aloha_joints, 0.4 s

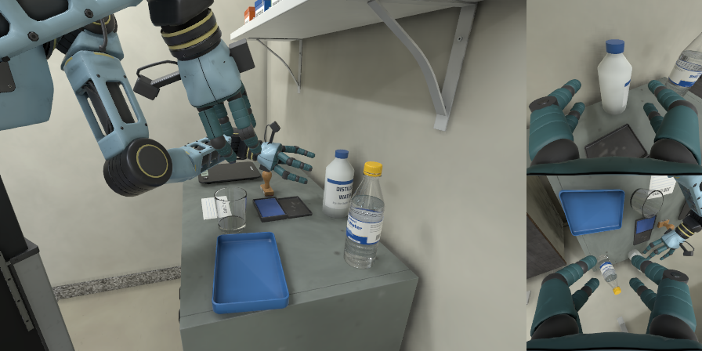R joints 67 -15 -61 75 -119 85 133, 411 242 288, 4 50 -87, -59 72 38, 45, tips 19 -31 131, 19 30 131, -19 30 131, -19 -30 131. L joints 28 -11 95 104 48 -79 3, 386 582 128, 92 28 -26, 29 -96 0, 89, tips 19 53 131, 19 -52 131, -19 -52 131, -19 52 131. Torso joints 863. Camera 640 -81 387, -47 80 -38, 86 51 0
[0.488, -0.183, 1.655, 1.808, 0.836, -1.378, 0.058, 0.80, 0.019, 0.053, 0.131, 0.019, -0.052, 0.131, -0.019, -0.052, 0.131, -0.019, 0.052, 0.131, 1.176, -0.270, -1.064, 1.310, -2.085, 1.487, 2.314, 0.40, 0.019, -0.031, 0.131, 0.019, 0.030, 0.131, -0.019, 0.030, 0.131, -0.019, -0.030, 0.131, 0.863]

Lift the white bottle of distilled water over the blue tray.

[0.535, -0.088, 1.602, 1.495, 0.816, -1.187, -0.071, 0.80, 0.019, 0.053, 0.131, 0.019, -0.053, 0.132, -0.019, -0.053, 0.132, -0.019, 0.053, 0.132, 1.176, -0.269, -1.064, 1.311, -2.085, 1.487, 2.314, 0.40, 0.019, -0.031, 0.132, 0.019, 0.031, 0.132, -0.019, 0.031, 0.132, -0.019, -0.031, 0.132, 0.863]
